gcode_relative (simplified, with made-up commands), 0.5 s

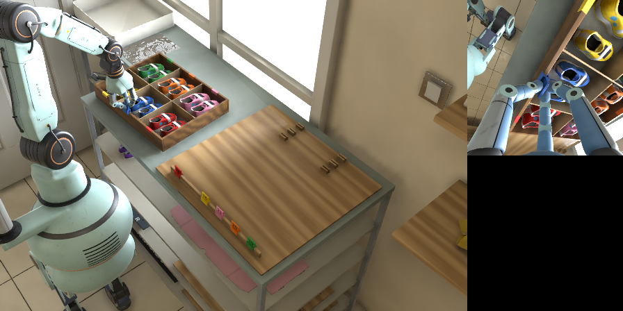R 100 -338 903, 1 -14 -99, 7 -99 14, 0, tips 0 -12 146, 5 5 147, -5 2 146. Base. Camera -1265 309 2144, 54 -45 -71, -63 -77 1

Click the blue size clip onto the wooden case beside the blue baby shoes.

G91 G1 X0.2 Y1.2 Z-8.4 A-0.5 B0.1 C0.5 S30.0
